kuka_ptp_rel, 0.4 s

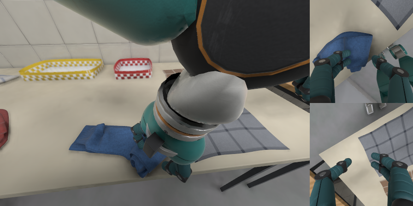R joints 62 90 -60 120 91 -79 -25, 367 -355 927, 0 -1 -100, 33 94 -1, 45, tips 0 -32 146, 12 30 147, -12 30 147. L joints 92 20 -96 114 -109 85 -19, 295 -2 826, 17 17 -97, -69 -68 -24, 48, tips 0 33 146, 12 -32 147, -12 -32 147. Torso joints 484. Base. Head 0 40. Camera 193 -1 1050, 77 0 -64, 0 -100 0

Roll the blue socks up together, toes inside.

R: PTP_REL {A1 -0.03, A2 0.03, A3 0.00, A4 -0.02, A5 0.01, A6 0.03, A7 -0.05}
R: GRIP(45.0)
L: PTP_REL {A1 -1.41, A2 -0.58, A3 -1.05, A4 -1.36, A5 -1.33, A6 -1.24, A7 -0.46}
